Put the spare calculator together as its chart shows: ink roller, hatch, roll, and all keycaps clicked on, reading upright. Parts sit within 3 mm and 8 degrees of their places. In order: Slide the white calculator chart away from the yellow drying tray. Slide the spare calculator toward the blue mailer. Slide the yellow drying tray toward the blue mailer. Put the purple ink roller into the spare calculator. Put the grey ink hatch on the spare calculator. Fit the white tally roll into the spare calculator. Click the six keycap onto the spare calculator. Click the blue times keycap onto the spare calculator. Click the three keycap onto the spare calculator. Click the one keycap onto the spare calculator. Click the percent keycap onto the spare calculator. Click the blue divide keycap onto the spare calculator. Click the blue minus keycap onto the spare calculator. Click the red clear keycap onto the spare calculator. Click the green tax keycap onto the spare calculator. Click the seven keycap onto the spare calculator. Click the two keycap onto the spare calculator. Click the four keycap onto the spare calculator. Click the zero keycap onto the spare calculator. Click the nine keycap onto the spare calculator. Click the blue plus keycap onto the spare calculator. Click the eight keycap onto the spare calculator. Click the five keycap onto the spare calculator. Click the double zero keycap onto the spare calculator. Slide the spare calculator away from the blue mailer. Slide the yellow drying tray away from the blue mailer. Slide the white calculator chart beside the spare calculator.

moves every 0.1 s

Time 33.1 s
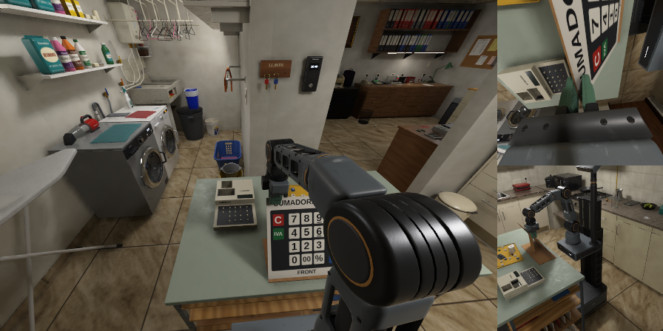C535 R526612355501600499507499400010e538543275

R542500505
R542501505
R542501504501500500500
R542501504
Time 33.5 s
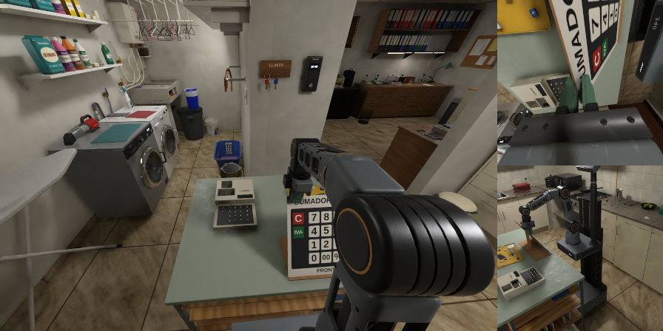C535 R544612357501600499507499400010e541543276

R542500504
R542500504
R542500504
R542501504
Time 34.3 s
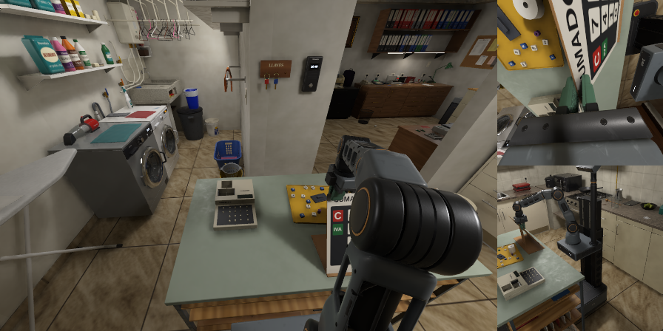C535 R581612360501600498507498400010e550546285

R542501504
R542501504
R542501504
R542501504
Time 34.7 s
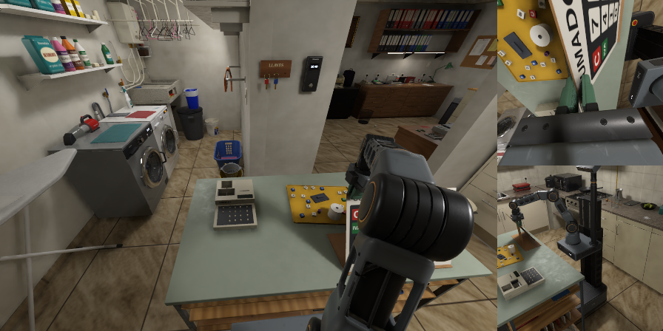C535 R599612362501600498507498400010e557550290

R542501505
R541501505
R541501504
R536501503
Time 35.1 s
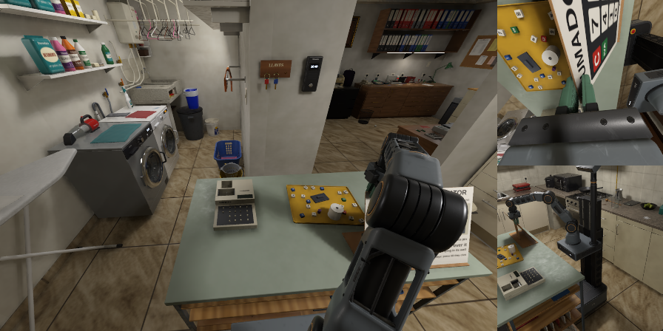C535 R616612363501600498507498400010e567556296

R529501503
R521501503503499500500
R516501503
R510501502
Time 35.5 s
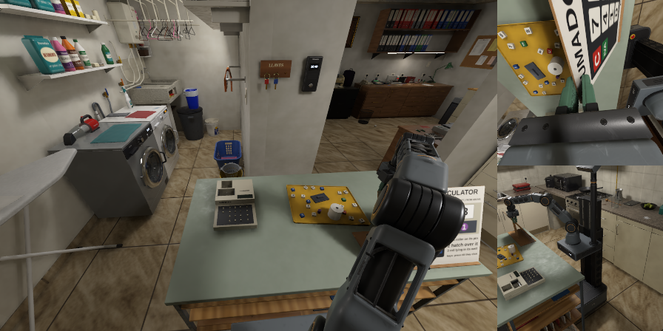C535 R626612364501600498507498400010e573560300

R504501502
hold
hold
R499501502502500500540
R499501502502500500540
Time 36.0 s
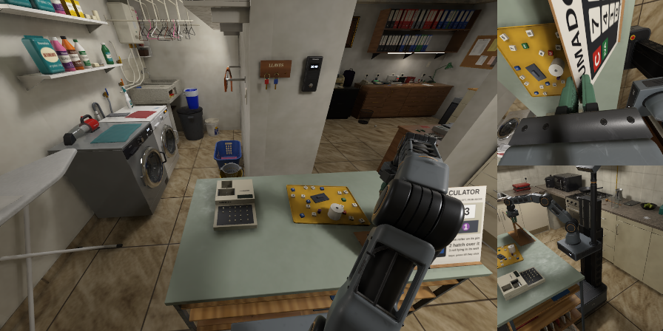C535 R628612364501600499507499400011e573561300

R499501502502500500540
R499501501501500500538
hold
hold
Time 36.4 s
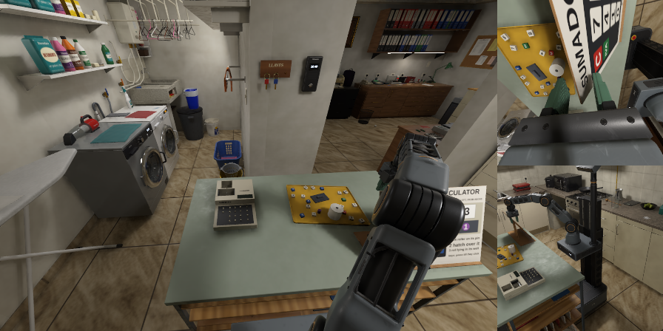C535 R627612364501600500507499400045e573561300

hold
hold
R500497500
R500493500
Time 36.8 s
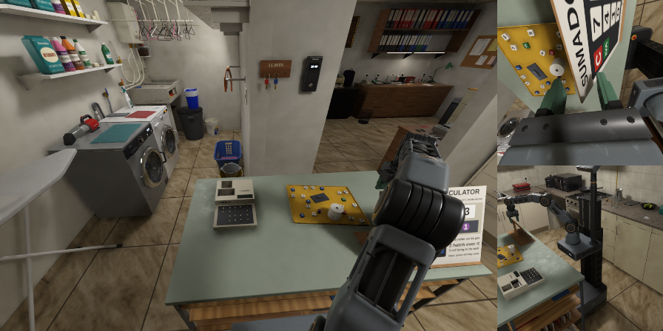C535 R627611364501600500507500400052e573561300

R500489500
R500487501
R493486503500497499500
R479486507501493498500
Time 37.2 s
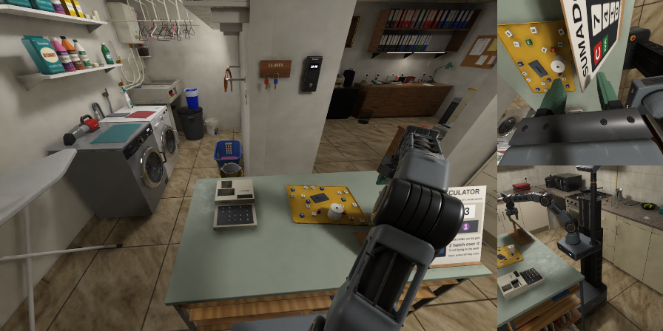C535 R625606365502600500510500401052e572560300

R462488512501489497500
R448492517501485496500
R440496521501483496500
R436498522501482496500
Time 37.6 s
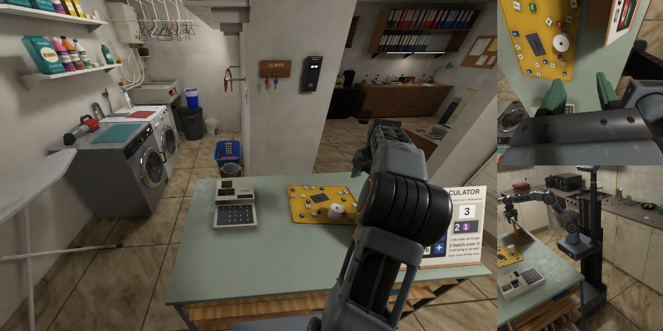C535 R603603373507600503532500405052e561554297

R436501521501481495500
R437503521502481496500
R437504521503482496500
R437505522503482496500
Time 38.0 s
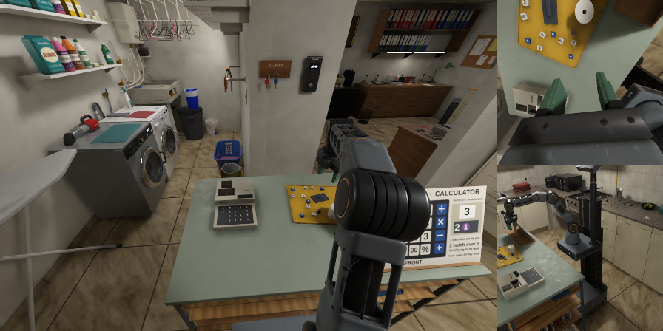C535 R575604382513599509557500418052e550551296

R436506522503481497500
R436508522503481497500
R437510522504482497500
R437511522504482497500
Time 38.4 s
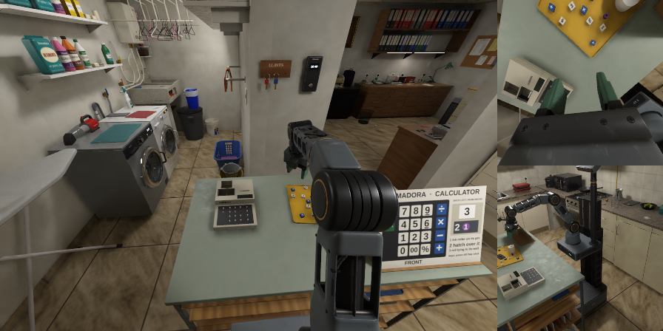C535 R548608391515597517577499437052e541551298

R437512522504482498500
R437513522505482498500
R437515522505482498500
R437517522505482499500
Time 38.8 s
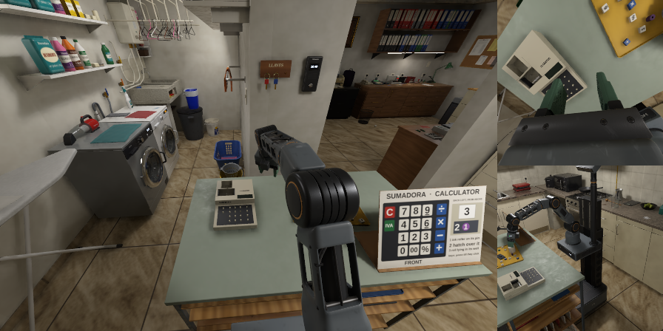C535 R520613401513595527591499460052e532556304

R438520522505482499500
R439522521505482499500
R440525521505483500500
R441529521505483500500
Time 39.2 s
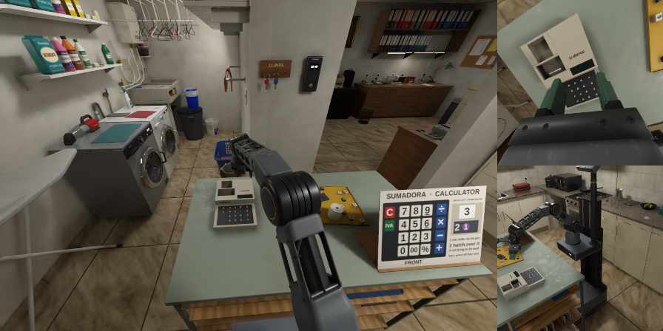C535 R494623409506593536599500485052e522564312

R445534520504484500500
R449540518504485500500
R458544515504488501500
R471545510503492501500
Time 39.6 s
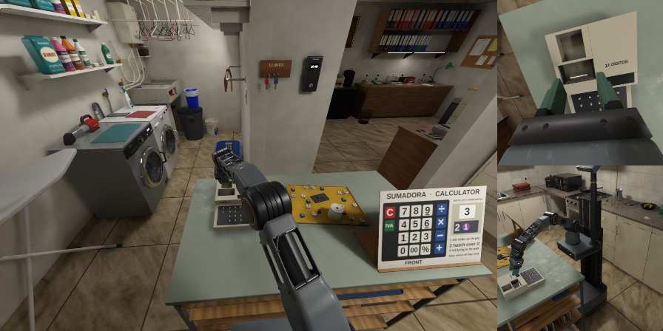C535 R473640416498591541600500505052e512578320

R484538507502495501500
R494526504
R499514502
R501506500
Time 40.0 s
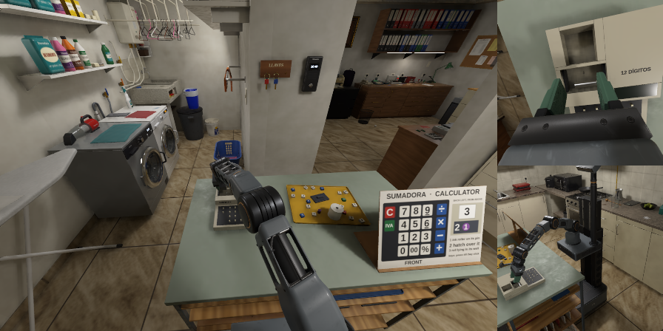C535 R470650417497591542600500508052e509585323

hold
hold
hold
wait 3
R502506500501500500500
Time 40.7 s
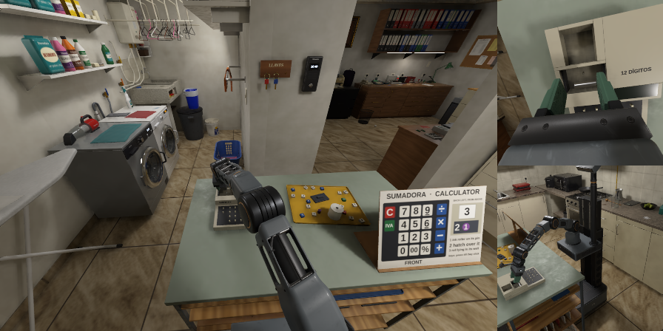C535 R470650417497591542600500508052e509585323

R504513500502501500500
R503515500
R501513500
R500514500
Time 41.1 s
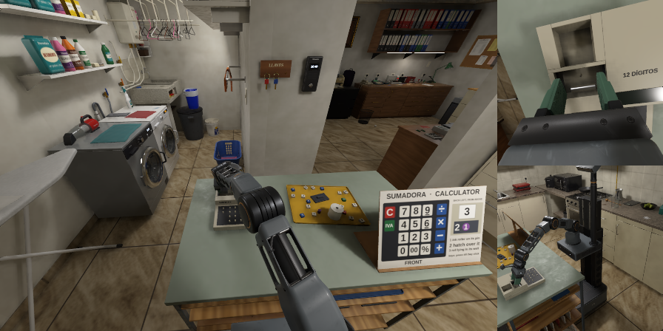C535 R471656417497590544600500507052e509586324

R500514500
R500510500
hold
hold
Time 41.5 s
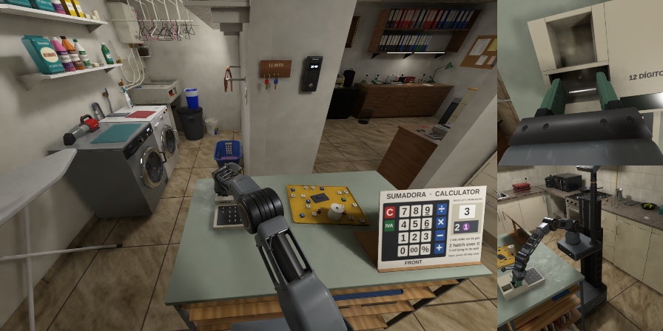C535 R471660418497590544600500507052e508588324

hold
R500499500500500500520
hold
hold
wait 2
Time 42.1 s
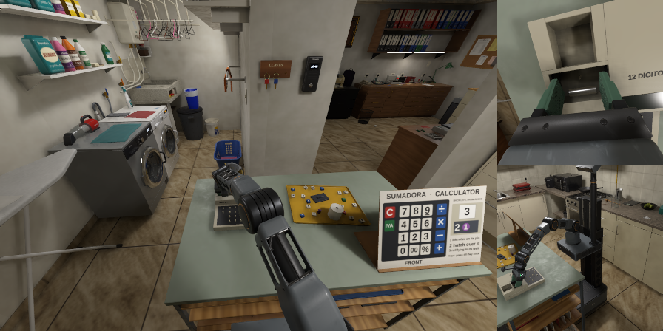C535 R471660418497590544600500507059e508587324

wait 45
R500500499
hold
R500500498
R500500496
R500500491
